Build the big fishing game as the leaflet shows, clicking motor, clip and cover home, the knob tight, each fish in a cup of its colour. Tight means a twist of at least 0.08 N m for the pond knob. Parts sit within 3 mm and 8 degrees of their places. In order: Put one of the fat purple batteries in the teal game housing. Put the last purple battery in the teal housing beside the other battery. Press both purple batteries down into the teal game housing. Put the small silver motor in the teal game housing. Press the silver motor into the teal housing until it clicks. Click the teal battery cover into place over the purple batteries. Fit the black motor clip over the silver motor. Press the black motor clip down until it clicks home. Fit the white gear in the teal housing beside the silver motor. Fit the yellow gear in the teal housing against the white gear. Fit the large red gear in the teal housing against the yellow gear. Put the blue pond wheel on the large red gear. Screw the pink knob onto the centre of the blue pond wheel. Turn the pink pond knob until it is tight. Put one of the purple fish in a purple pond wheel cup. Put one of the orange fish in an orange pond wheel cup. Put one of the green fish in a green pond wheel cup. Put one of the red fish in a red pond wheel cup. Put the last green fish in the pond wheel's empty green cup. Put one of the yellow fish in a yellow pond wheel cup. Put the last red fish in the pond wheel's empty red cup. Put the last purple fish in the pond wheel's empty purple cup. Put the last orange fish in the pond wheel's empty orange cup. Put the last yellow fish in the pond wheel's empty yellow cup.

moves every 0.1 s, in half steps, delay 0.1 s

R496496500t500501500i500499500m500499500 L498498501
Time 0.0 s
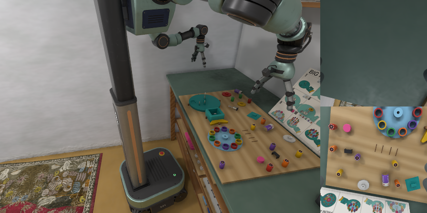C533 R604591396500600500459500591126t500425646i512574647m488574647e545505350 L569616578500600500541500409126t500575645i512426647m488426647e497565546

R498500501500510500500t500509500i500491500m500491500 L487500498
R503508505500526500500t500512500i500488500m500488500 L473504493
R505516509499538498500t500511500i500489500m500489500 L461506488500502500500
R506516510499542498500t500508499i500490499m500490499 L458506487
R506516510499542498500t500507500i500489500m500489500 L459506489500502500500
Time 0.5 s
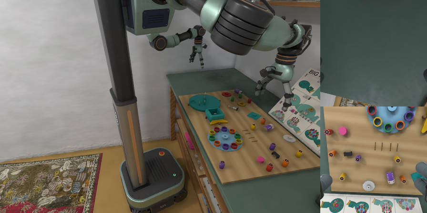C533 R606594398500600500482500598104t500438646i512560647m488560647e541523353 L563617576500600500540500408126t500575645i512426647m488426647e490568544

R511524515500554500500t500506500i500489500m500489500 L448510486500504500500
R519536521500582500500t500506500i500488500m500488500 L422514478
R525544527500600500500t500507500i500489500m500489500 L405518472500504500500
R525546527499606498500t500508500i500489500m500489500 L398518471500506500500
R525546527497606499500t500508500i500488500m500488500 L397520470498506501500
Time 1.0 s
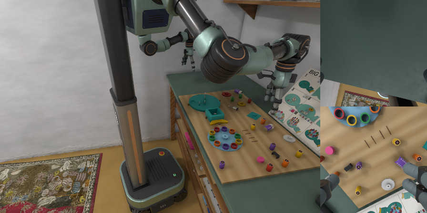C533 R611603402499600501544500590080t500447646i512544647m488544647e540542364 L546620571500600501537501407126t500575645i512426647m488426647e476573539

R525544527497604499500t500509500i500488500m500488500 L401520469498506501500
R528546528499608498500t500509500i500488500m500488500 L400520470
R528548528499608498500t500509500i500494500m500494500 L400518470500506500500
R527546526499606498500t500510500i500495500m500495500 L400518470500506500500
R527546526499606498500t500512500i500496500m500496500 L400520470500506500500
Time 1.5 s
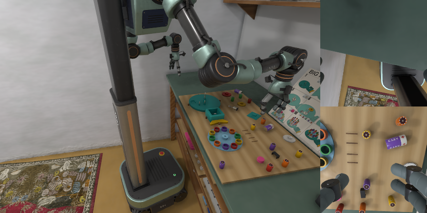C533 R620617410499600500600501505051t500461646i512530647m488530647e544558386 L517626562500600501532500405126t500575645i512426647m488426647e443573532

R527546526499606498500t500508500i500499500m500499500 L401520469
R527546526499606498500t500507498i500492498m500492498 L401518469498504501500
R528546528499608498500t500503500i500498500m500498500 L399518469498506501500
R528546528499608498500t500507499i500495499m500495499 L400520470500506500500
R519536521499584498500t500515497i500491498m500491498 L400520468499504498500
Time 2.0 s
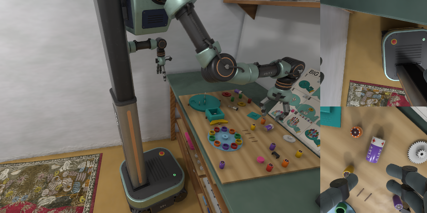C533 R626629416499600500569501427036t500471645i512524646m488524646e549560398 L494630555500600500528500404126t500575645i512426647m488426647e422565530

R508516509499540498500t500501500i500502500m500502500 L401518469499504498500
R501502502501512497500i500504501m500504501 L421514476500504500500
L460506486
hold
hold
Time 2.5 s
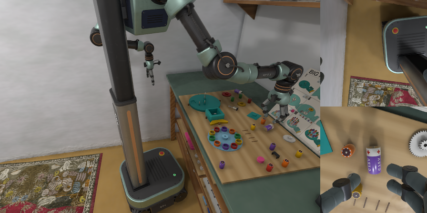C533 R628632418500600500546500411035t500474645i512525647m488525647e552560403 L476634549500600500525500403126t500575645i512426647m488426647e404551529

hold
R497492499 L498494501
R497480499e501482502 L496482500e499482503
R497466499e502466503 L496468500e501468502
R497464499e502462503 L497466499e502464499
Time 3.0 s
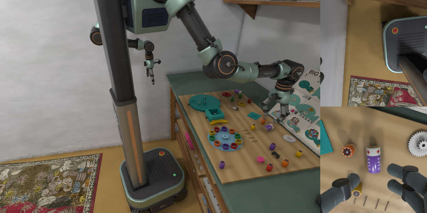C533 R629628418500600500546500411035t500473645i512526647m488526647e552557403 L477630549500600500525500403126t500575645i512426647m488426647e403547530

R497476499e501476502 L500478500e502478499
hold
hold
R498498501
hold
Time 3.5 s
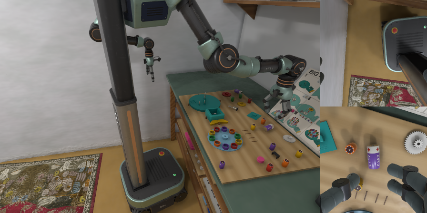C533 R629626418500600500546500411035t500473645i512526647m488526647e552554403 L477628549500600500525500403126t500575645i512426647m488426647e404545529

hold
R497516499
R497532499
R498532501
R500518500
R497508499
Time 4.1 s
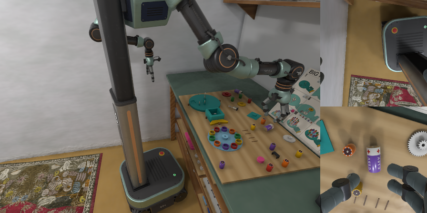C533 R628631418500600500546500411035t500473645i512526647m488526647e552554405 L477628549500600500525500403126t500575645i512426647m488426647e404545529

hold
hold
hold
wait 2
R497496499
hold
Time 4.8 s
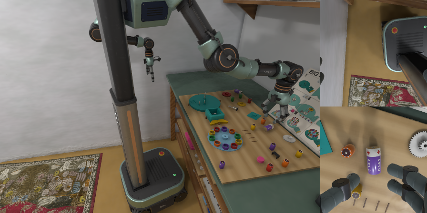C533 R628632418500600500546500411035t500473645i512526647m488526647e552554405 L477628549500600500525500403126t500575645i512426647m488426647e404545529

hold
hold
R504522502500498500500
R507544505
R506550506
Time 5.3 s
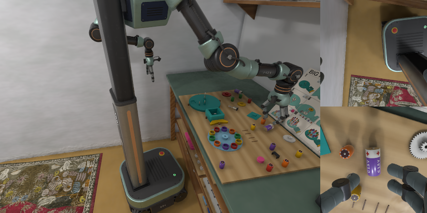C533 R629637418500600500547500411035t500473645i512526647m488526647e554553408 L477628549500600500525500403126t500575645i512426647m488426647e404545529

R502544503
R500534500
R497524499t500504500i500496500m500496500
R497514499t500511500i500489500m500489500
R497508499t500506499i500495499m500495499
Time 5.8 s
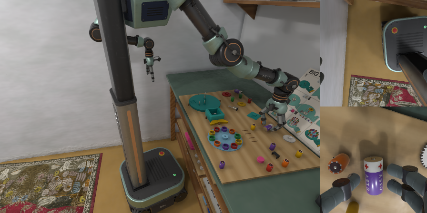C533 R629645419500600500547500411028t500477645i512522647m488522647e559551413 L477628549500600500525500403126t500575645i512426647m488426647e404545529

Rt500501500i500498500m500498500
Rt500502499i500497499m500497499
Rt500513496i500489497m500489497
Rt500523491i500482494m500482494
R497498499t500526488i500480492m500480492
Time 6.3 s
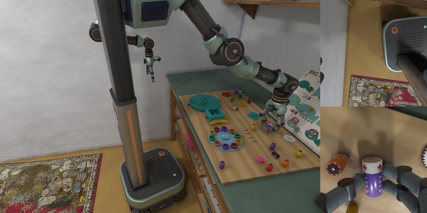C533 R630646419500600500547500412019t500481645i512518646m488518646e559551413 L477628549500600500525500403126t500575645i512426647m488426647e404545529

hold
R497494499i500480492m500480492
R497474499
R494452501
R469450514498504501500
R441460530498510501500
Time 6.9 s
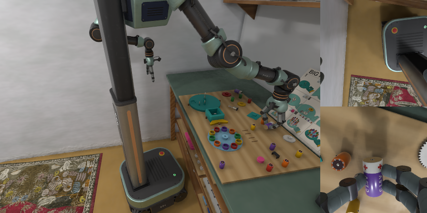C533 R629640419500600500546500411018t500483645i512517646m488517646e553554409 L477628549500600500525500403126t500575645i512426647m488426647e404545529

R420472542500514500500
R408478549502514499500
R400484551501514502500
R400486551501516502500
R403486552501516502500
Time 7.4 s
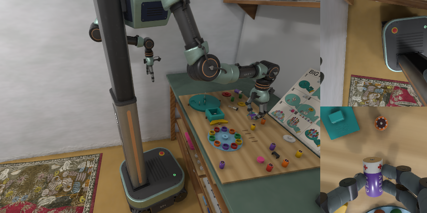C533 R607634430500600500535500407018t500483645i512517646m488517646e531564405 L477628549500600500525500403126t500575645i512426647m488426647e404545529

R399486554500516500500
R399488554500516500500
R400490551501516502500
R407498547501514502500
R422510541500512500500
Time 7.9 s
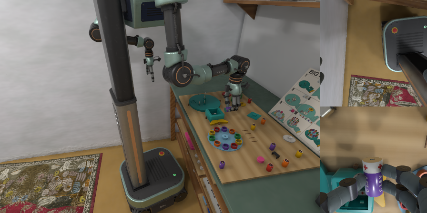C533 R581631444500600500521500402017t500483645i512517646m488517646e507568412 L477628549500600500525500403126t500575645i512426647m488426647e404545529

R444514530500510500500
R464510518
R482506508499502503500
hold
hold
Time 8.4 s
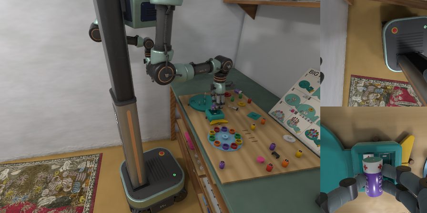C533 R570633450499600500515500401017t500483645i512517646m488517646e498568418 L477628549500600500525500403126t500575645i512426647m488426647e404545529

hold
hold
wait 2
R500500500
hold
hold
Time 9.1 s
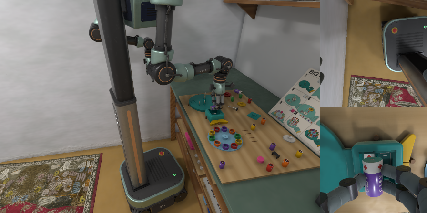C533 R570634450499600500515500401017t500483645i512517646m488517646e498568418 L477628549500600500525500403126t500575645i512426647m488426647e404545529

hold
R498504504501502497500
R496512509
R495520507
R498522504t500518492i500485494m500485494
Rt500506498i500495499m500495499
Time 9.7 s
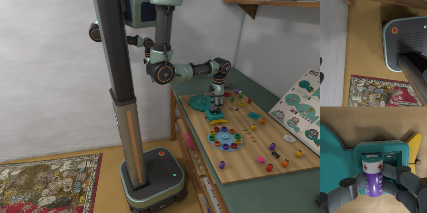C533 R569637451500600500515500401018t500483645i512517646m488517646e498568419 L477628549500600500525500403126t500575645i512426647m488426647e404545529

Rt500499500i500501500m500501500
Rt500498500i500502500m500502500
R499496498t500497500i500503500m500503500
Ri500504500m500504500
Rt500497500
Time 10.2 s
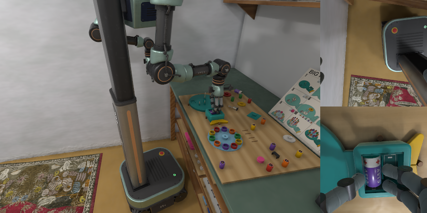C533 R569638451500600500515500401024t500479645i512520646m488520646e498568419 L477628549500600500525500403126t500575645i512426647m488426647e404545529

R500498500
Rt500498500i500501500
R500496500m500501500
R500484500
R504472495500498500500t500496500i500504500m500504500
R529470470500480500500
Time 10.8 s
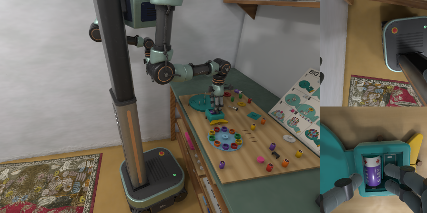C533 R570635451500600500515500401029t500476645i512522646m488522646e498568419 L477628549500600500525500403126t500575645i512426647m488426647e404545529

R556474442500458500500
R572484426500448500500
R573494423501448502500
R574500425500448500500
R574502425500446500500
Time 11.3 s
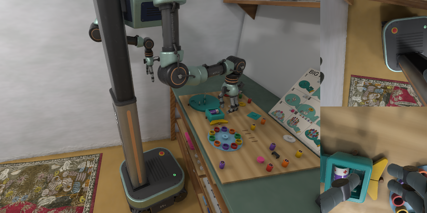C533 R585631436500600500551500414036t500473645i512526646m488526646e515566401 L477628549500600500525500403126t500575645i512426647m488426647e404545529

R574504425500446500500
R572504426500448500500
R572504426502448499500
R572504428502446499500
R572506426499446498500
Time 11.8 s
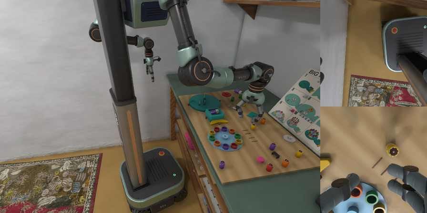C533 R603633418499600500582501443036t500473645i512526646m488526646e529560392 L477628549500600500525500403126t500575645i512426647m488426647e404545529

R572508426499446498500
R571514427499446498500
R564518435499450498500
R542512457499468498500
R514504485500488500500
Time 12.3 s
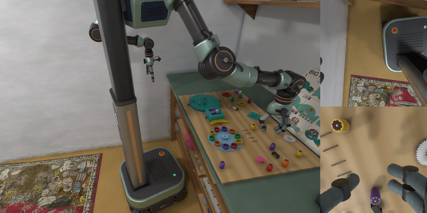C533 R623636398500600500600500491036t500473645i512526646m488526646e549552393 L477628549500600500525500403126t500575645i512426647m488426647e404545529

hold
hold
R496496500499500498500
hold
B500500504
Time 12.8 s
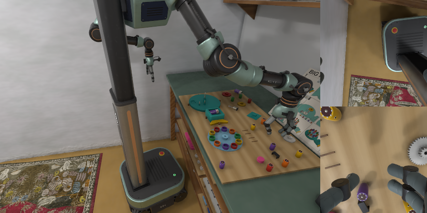C533 R624637397500600500600500493036t500473645i512526646m488526646e549552393 L477628549500600500525500403126t500575645i512426647m488426647e404545529

B498501516
B496502534
B494502550
B493503562
B492503568
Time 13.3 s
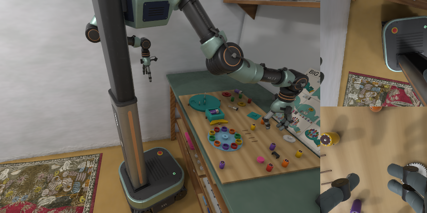C533 R629637414500600500600500504036t500473645i512526646m488526646e556552404 L466628549500600500535500406126t500575645i512426647m488426647e394545520

B492504567
B493503561
B494503553
B496501538
B498501519
